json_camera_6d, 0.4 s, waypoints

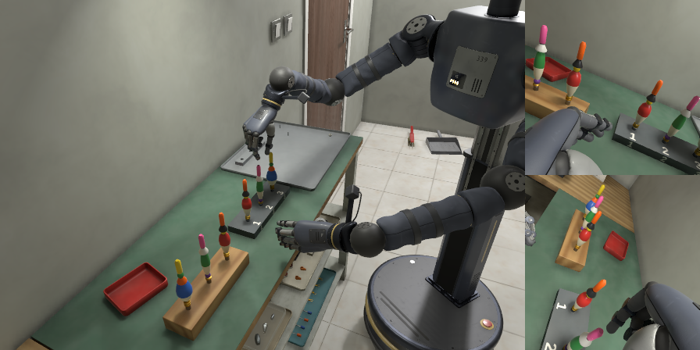R 0 -64 1126, 5 84 54, -73 40 -56, 12, tips 15 28 124, 15 66 126, 6 44 74, -10 40 66, -22 39 59. L 104 128 987, -6 1 100, 100 -6 7, 96, tips 15 12 123, 21 -106 124, 4 -106 125, -12 -107 122, -28 -104 102. Base. Camera 755, -5 -84 -54
{"right": {"position": [0.000, -0.064, 1.126], "rotation": [0.683, 0.364, -0.634, -0.729, 0.401, -0.556], "gripper": 0.012, "thumb": [0.015, 0.028, 0.124], "index": [0.015, 0.066, 0.126], "middle": [0.006, 0.044, 0.074], "ring": [-0.010, 0.040, 0.066], "little": [-0.022, 0.039, 0.059]}, "left": {"position": [0.104, 0.128, 0.987], "rotation": [-0.056, -0.998, 0.003, 0.996, -0.056, 0.065], "gripper": 0.096, "thumb": [0.015, 0.012, 0.123], "index": [0.021, -0.106, 0.124], "middle": [0.004, -0.106, 0.125], "ring": [-0.012, -0.107, 0.122], "little": [-0.028, -0.104, 0.102]}, "base": [0.000, 0.000, 0.000]}

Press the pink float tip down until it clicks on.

{"right": {"position": [0.002, -0.086, 1.125], "rotation": [0.683, 0.364, -0.634, -0.729, 0.400, -0.556], "gripper": 0.032, "thumb": [0.016, 0.012, 0.124], "index": [0.015, 0.082, 0.125], "middle": [0.006, 0.044, 0.074], "ring": [-0.010, 0.040, 0.066], "little": [-0.021, 0.039, 0.058]}, "left": {"position": [0.104, 0.128, 0.987], "rotation": [-0.056, -0.998, 0.003, 0.996, -0.056, 0.065], "gripper": 0.096, "thumb": [0.015, 0.012, 0.123], "index": [0.021, -0.106, 0.124], "middle": [0.004, -0.106, 0.125], "ring": [-0.012, -0.107, 0.122], "little": [-0.028, -0.104, 0.102]}, "base": [0.000, 0.000, 0.000]}
